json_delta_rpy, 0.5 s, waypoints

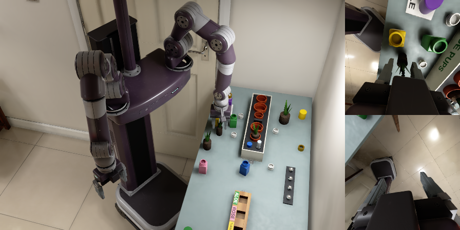R 300 -404 1053, 0 0 -100, 0 -100 0, 94. L 276 242 864, 0 0 -100, 80 60 0, 48. Base. Camera 1060 -754 2210, -53 47 -71, 70 72 -5

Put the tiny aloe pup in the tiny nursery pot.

{"right": {"position": {"x": -0.9, "y": -0.3, "z": 0.1}}, "left": {"position": {"x": -0.6, "y": -0.2, "z": -12.4}, "rotation": {"roll": 0.0, "pitch": -0.2, "yaw": 0.1}, "grip": 0.45}, "base": {"forward": -0.1, "left": 0.0, "turn_left": 0.0}}
